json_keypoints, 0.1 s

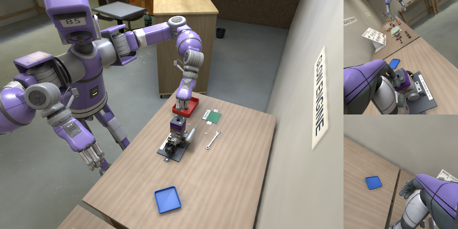R 428 -273 262, 0 0 -100, 100 -1 0, 69, tips 15 5 125, 21 89 125, 4 89 126, -12 89 122. L 465 169 177, 0 0 -100, -31 95 0, 10, tips 18 -29 106, 18 -65 108, 7 -44 74, -10 -40 66. Base. Camera 876 -426 796, -46 58 -68, 79 61 -1
{"right": {"points": [428.8, -272.7, 381.7, 383.8, -272.3, 261.9, 472.7, -272.8, 261.4], "thumb": [15.2, 4.9, 124.5], "index": [21.3, 88.8, 125.4], "middle": [4.3, 88.8, 125.5], "ring": [-12.4, 88.9, 122.1]}, "left": {"points": [465.2, 169.4, 297.2, 460.5, 183.3, 177.2, 470.0, 154.6, 177.3], "thumb": [17.6, -29.0, 106.2], "index": [17.6, -64.8, 108.0], "middle": [6.7, -43.8, 73.5], "ring": [-10.2, -40.5, 65.7]}, "base": [0.0, 0.0, 0.000]}

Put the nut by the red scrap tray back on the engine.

{"right": {"points": [428.7, -272.7, 381.6, 383.6, -272.4, 261.8, 472.7, -273.0, 261.4], "thumb": [15.4, 5.1, 124.5], "index": [21.3, 88.7, 125.4], "middle": [4.3, 88.7, 125.5], "ring": [-12.3, 88.3, 122.1]}, "left": {"points": [458.7, 206.3, 283.2, 448.4, 218.4, 163.3, 467.9, 195.0, 163.1], "thumb": [17.5, -28.7, 106.9], "index": [17.1, -65.1, 107.9], "middle": [6.6, -43.9, 73.4], "ring": [-10.2, -39.8, 65.2]}, "base": [0.0, 0.2, 0.000]}
